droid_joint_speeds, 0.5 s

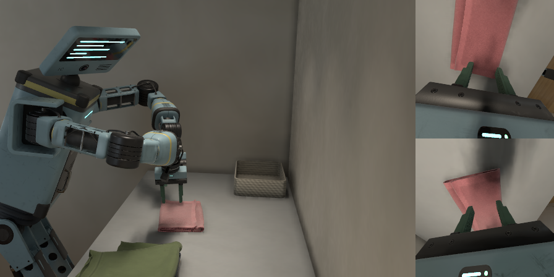R joints 106 39 -97 110 83 -69 -19, 461 -116 110, 6 21 -98, -100 0 -6, 50. L joints 122 32 -118 108 -86 52 -18, 465 94 108, 6 -24 -97, -100 0 -6, 50. Torso joints 452. Base. Camera 463 -1852 682, 7 98 -20, 100 -6 3

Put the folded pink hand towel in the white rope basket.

[0.00, 0.04, -0.02, 0.18, -0.10, 0.00, 0.15, 0.55, 0.03, 0.03, -0.03, 0.17, -0.13, -0.02, 0.19, 0.55, 0.000, 0.000, 0.000, 0.000]
